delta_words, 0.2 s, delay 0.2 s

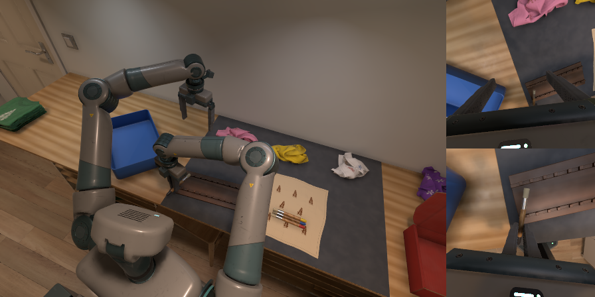R -178 873 564, 0 100 0, 78 0 -62, 13. L -89 693 782, 0 100 0, 85 0 -52, 128. Base. Camera 1820, 3 74 67, 100 -3 0

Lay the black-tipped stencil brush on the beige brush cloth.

R right 21 up 15 near 6 tipaway 2 cw 6 tipleft 1 close 3 L right 0 tipaway 0
